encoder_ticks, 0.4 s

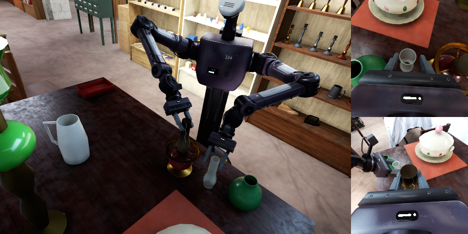R joints -53 138 42 110 -4 -1 112, 608 -45 1047, 58 64 -50, 75 -67 0, 38. L joints 99 37 -112 99 -41 -29 133, 644 100 924, 69 -14 -71, -20 -98 0, 58. Torso joints 688. Base. Camera 1300 98 1596, -78 -22 -58, -33 94 9
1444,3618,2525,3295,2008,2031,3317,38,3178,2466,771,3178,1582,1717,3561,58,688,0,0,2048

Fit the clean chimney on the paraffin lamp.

1444,3618,2526,3295,2008,2031,3316,33,3171,2462,769,3168,1592,1717,3554,58,688,0,0,2048
